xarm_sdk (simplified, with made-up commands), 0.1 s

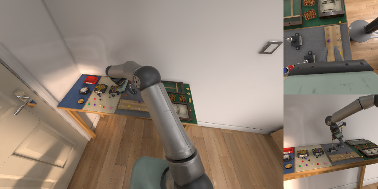R 530 315 127, -1 -51 -86, -100 2 0, 21. Camera 10 162 742, 65 10 -76, 15 -99 0
arm.set_servo_cartesian([530.4, 315.0, 126.6, -180.0, -30.7, -90.9])
arm.set_gripper_position(162)

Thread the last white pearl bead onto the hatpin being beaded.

arm.set_servo_cartesian([512.2, 291.7, 104.6, -180.0, -30.5, -106.9])
